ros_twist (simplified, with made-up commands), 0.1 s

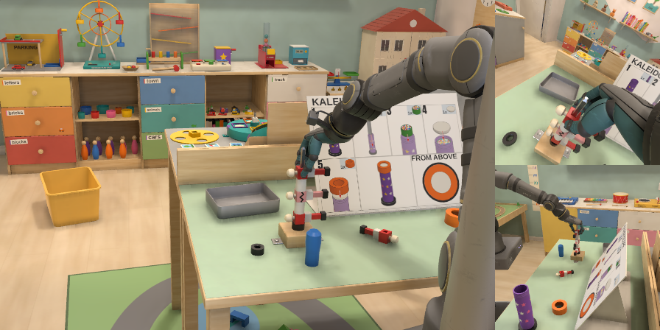R 554 -15 165, 8 33 -94, 97 -23 0, 16, tips 13 24 104, 17 52 105, 3 53 105. Base. Camera -361 519 547, 86 -38 -34, -40 -92 3

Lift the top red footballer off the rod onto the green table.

twist: {linear: {x: 0.004, y: -0.003, z: 0.106}, angular: {x: 0.00, y: 0.00, z: 0.00}}
gripper: {position: 0.001}
thumb: {thumb_x: 0.000, thumb_y: 0.000, thumb_z: 0.000}
index: {index_x: 0.004, index_y: -0.009, index_z: 0.000}
middle: {middle_x: 0.000, middle_y: 0.000, middle_z: 0.000}
cmd_vel: {linear: {x: 0.000, y: 0.000}, angular: {z: 0.00}}
